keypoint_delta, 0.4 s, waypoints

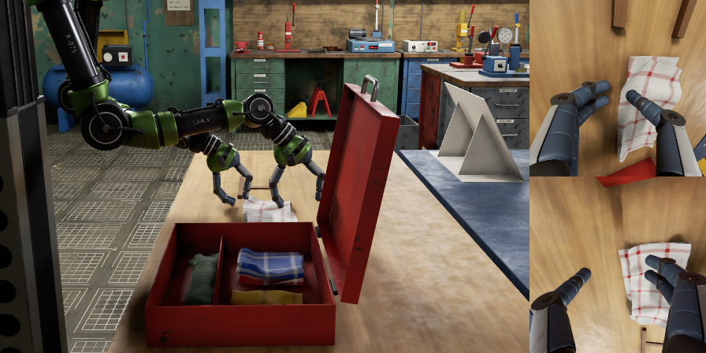R 82 451 1435, 14 99 0, -99 14 1, 76, tips 0 -47 146, 12 46 147, -12 46 147. L -75 513 1641, 35 94 0, 94 -35 0, 22, tips 0 20 145, 12 -19 147, -12 -19 146. Base. Camera 545, 0 27 96, 100 0 0

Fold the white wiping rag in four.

R486496531477507447488496535t500500500i500500500m500501500 L519450534475513503464505500t500501500i500500499m500500500 B500500500
